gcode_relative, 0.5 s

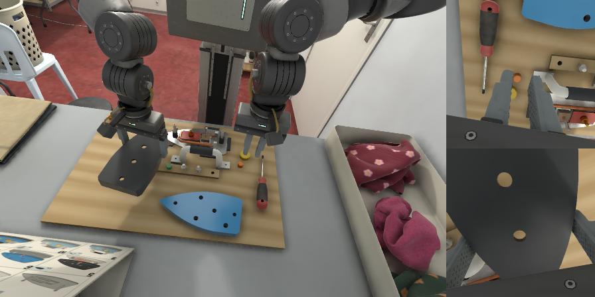R 561 -100 899, 1 0 -100, -8 -100 0, 101. L 551 180 964, 0 0 -100, -1 -100 0, 18. Camera 917 126 1367, -66 -3 -75, -17 98 11

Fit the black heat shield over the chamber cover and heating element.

T1 G91 G1 X-62.3 Y32.5 Z6.3 A0.4 B0.0 C40.5 S87.5
